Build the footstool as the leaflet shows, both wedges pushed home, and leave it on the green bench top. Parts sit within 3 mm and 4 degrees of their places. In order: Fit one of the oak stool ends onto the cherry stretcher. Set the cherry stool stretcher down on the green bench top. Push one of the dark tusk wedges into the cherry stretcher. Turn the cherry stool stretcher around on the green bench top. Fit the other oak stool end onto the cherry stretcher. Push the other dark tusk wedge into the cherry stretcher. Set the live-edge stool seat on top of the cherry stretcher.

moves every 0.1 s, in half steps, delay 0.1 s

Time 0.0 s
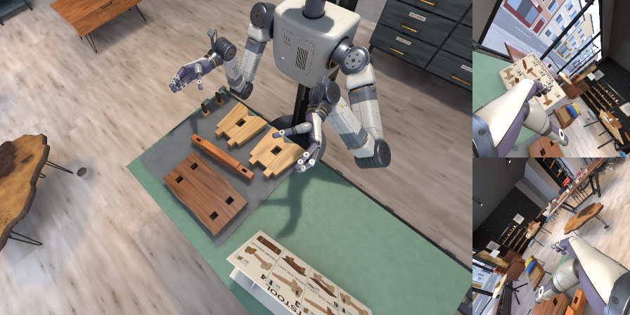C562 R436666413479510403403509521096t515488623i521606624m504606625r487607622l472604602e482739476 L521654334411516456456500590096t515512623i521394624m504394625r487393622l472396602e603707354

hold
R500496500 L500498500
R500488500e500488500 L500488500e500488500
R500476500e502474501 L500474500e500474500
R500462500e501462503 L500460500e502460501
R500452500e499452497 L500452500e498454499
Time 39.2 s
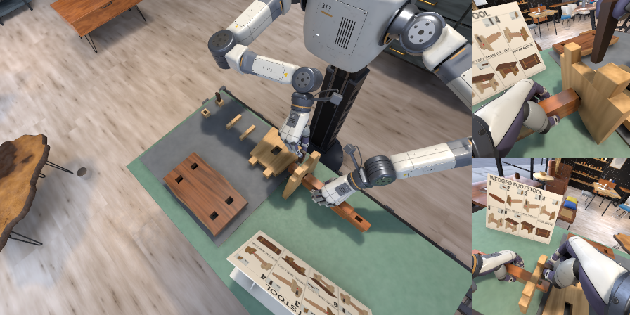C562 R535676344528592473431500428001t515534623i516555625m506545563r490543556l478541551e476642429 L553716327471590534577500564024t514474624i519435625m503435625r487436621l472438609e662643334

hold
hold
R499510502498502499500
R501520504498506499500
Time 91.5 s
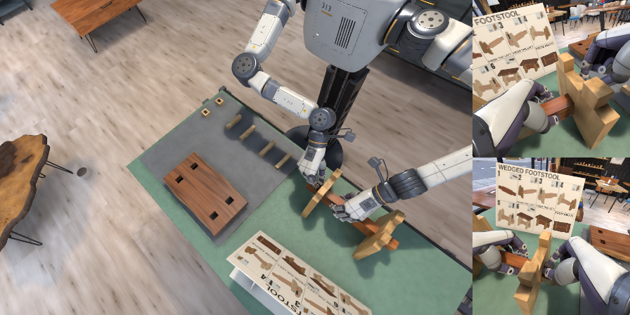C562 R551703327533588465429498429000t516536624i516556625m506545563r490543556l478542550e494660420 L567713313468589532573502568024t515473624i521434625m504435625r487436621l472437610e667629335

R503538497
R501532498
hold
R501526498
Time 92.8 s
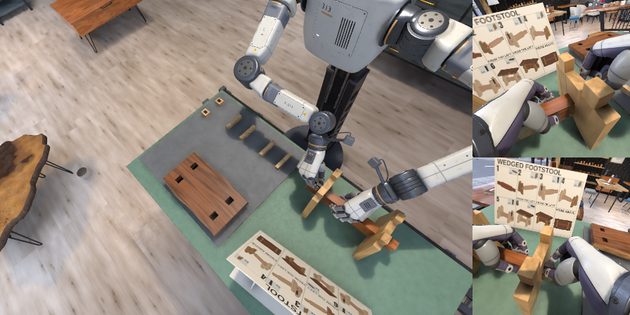C562 R552706327532588466429499429000t516536624i516557625m506545563r490543556l478542550e496663421 L567713312468589532573501568024t515473624i521434625m504435625r487436621l472437610e667629335

Rt500495500i499504500
Rt500489499i499511499m500499505r500498504l500498504
Rt499491500m500499504r500499504l500499503
Rt499495500i499506500m500499508r500498507l501498505
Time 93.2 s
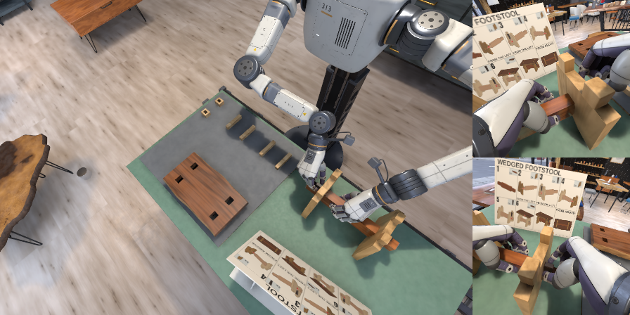C562 R552706327532588466429499429009t516529624i516563625m506544564r490542557l478541551e496663421 L567713312468589532573501568024t515473624i521434625m504435625r487436621l472437610e667629335

hold
Rm500501504r500500503l500500502
R500498500i500499500m500500502r500500502l500500502
R500490500m500500502r500500502
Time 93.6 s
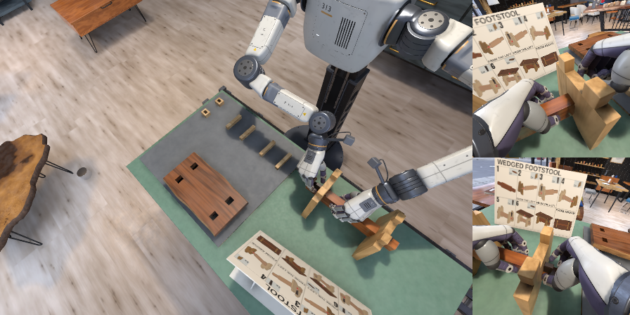C562 R552706327532588466429499429017t515524624i515570625m506544572r490541563l478540556e496663421 L566713312468589532573501568024t515473624i521434625m504435625r487436621l472437610e667629335

R499480504m500500502r500500502l500500502
R489474513l500500502
R477476524501498498500m500500501r500500501e465486518
R466484533501496498500e455490529
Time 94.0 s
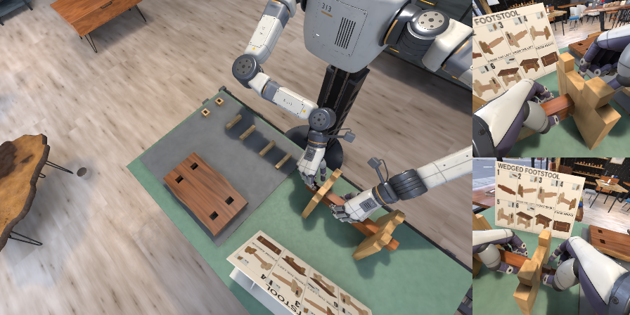C562 R550702328532588466429499430017t515524624i515569625m506543573r490541566l478539559e494662421 L567713312468589532573501568024t515473624i521434625m504435625r487436621l472437610e667629335

R465488535499494497500e453492533
R472492529499496497500l501500500
R482494517501498498500 Lr501504499l499502499
R493498508
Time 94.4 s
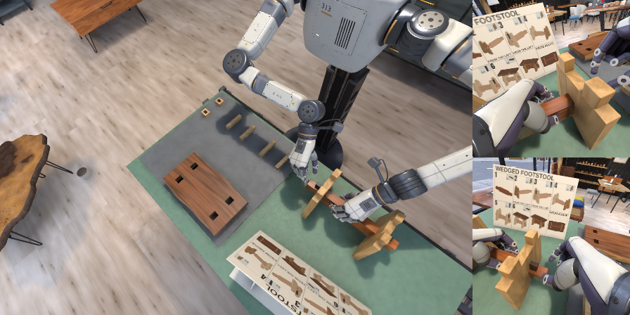C562 R545700333535588466431499428017t515524624i515569625m506543574r490541566l478539559e486660427 L566713312468589532573501568024t515473624i521434625m504435625r487436621l472437610e667629335

hold
R500500500
hold
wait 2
R509498492
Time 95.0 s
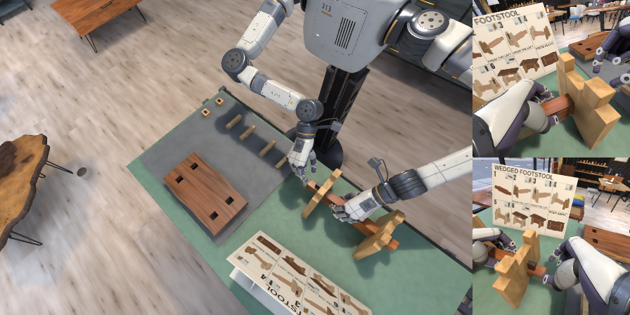C562 R544700334535588467431500427017t515524624i515569625m506543574r490541566l479539559e485660428 L566713312468589532573501568024t515473624i521434625m504435625r488436621l472437609e667629335

R518498485
R527496475
R531494470 Li499522491l501502500
R526494473
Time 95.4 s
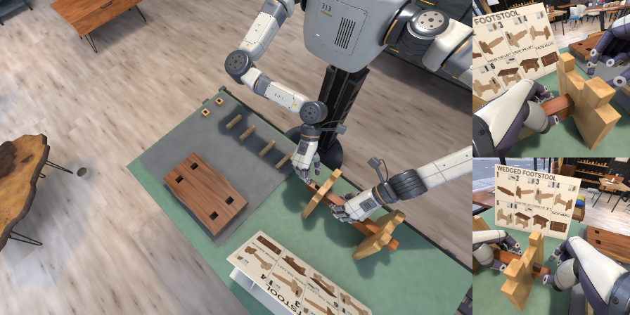C562 R547699331535588467431500427017t515524624i515569625m506543574r490541566l479539559e488660425 L566713312468589532573501568024t515473624i521434625m504435625r488436621l472437609e667629335

R518496483
R507498492
hold
R500500500
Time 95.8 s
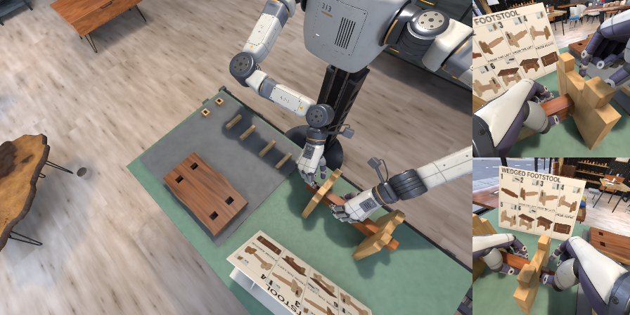C562 R551698328535588467431500427017t515524624i515569625m506543574r490541566l479539559e492660422 L567713312468589532573501568024t515473624i521434625m504435625r488436621l472437609e667629335

Rt500505500i500495500e496494501
hold
Rt500505500i500495500
Rt500504500i501495500
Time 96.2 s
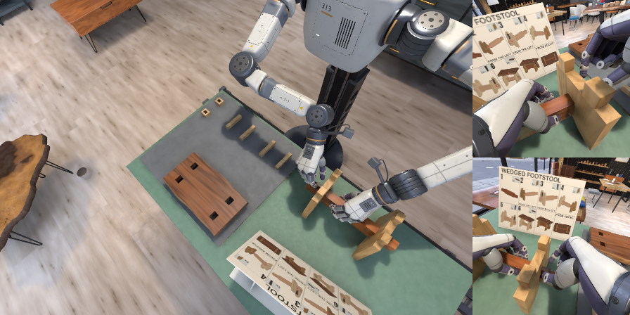C562 R551698328535588467431500427012t515528624i515566626m506543574r490541566l479539559e492659422 L567713312468589532573501568024t515473624i521434625m504435625r488436621l472437609e667629335

Rt500504500i501495500
Rt500504500i501495500
Rt500504500i500495500
Rt500504500i500495500
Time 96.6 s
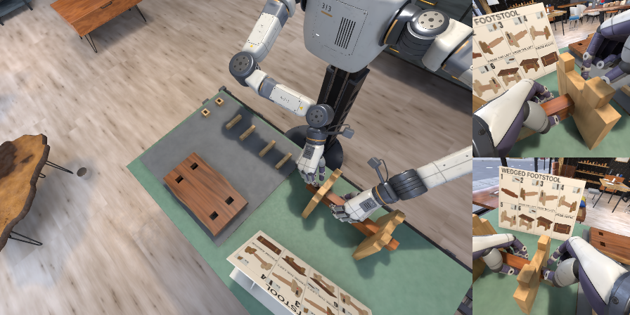C562 R551699328535588467431500427004t515533624i516560626m506543574r490541566l479539559e492659422 L567713312468589532573501568024t515473624i521434625m504435625r488436621l472437609e667629335

Rt500504500i501494500
Rt500504500i501494500
Rt500505500
Rt500505500
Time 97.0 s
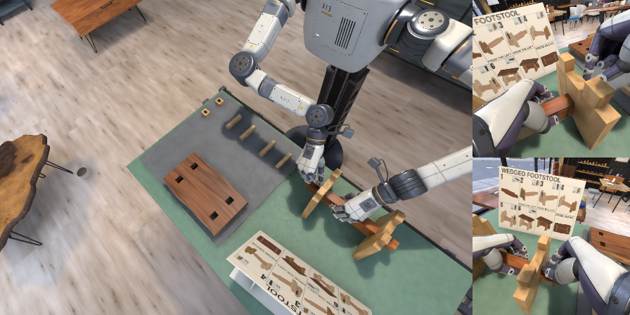C562 R551699328535588467431500427000t515538624i517553626m506543574r490541566l479539559e492659422 L567713312468589532573501568024t515473624i521434625m504435625r488436621l472437609e667629335

R500502500t500502499i500498499
R500506500t501511496i502487495m500500499r500500499l500500499
R500512500t501515494i503483493m500500497r500500497l500500497
R502516501t500506498i501493498l501500497
